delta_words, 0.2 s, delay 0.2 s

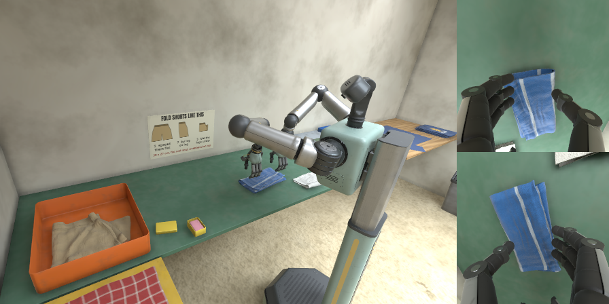R 344 696 1374, -11 98 18, 50 21 -84, 63, tips 0 -41 145, 23 40 147, 0 40 146, -23 40 147. L 175 698 1272, -11 98 17, -49 -20 85, 63, tips 0 41 145, 23 -40 147, 0 -40 147, -23 -40 147. Base. Camera 830, 3 42 91, 100 -7 0

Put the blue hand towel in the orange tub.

R right 37 down 19 away 24 tipaway 1 ccw 6 tipleft 1 open 5t500498500i500502500m500502500r500503500 L right 47 down 19 away 1 tipaway 1 ccw 6 tipleft 1 open 5t500503500i500497500m500497500r500498500 B500500500
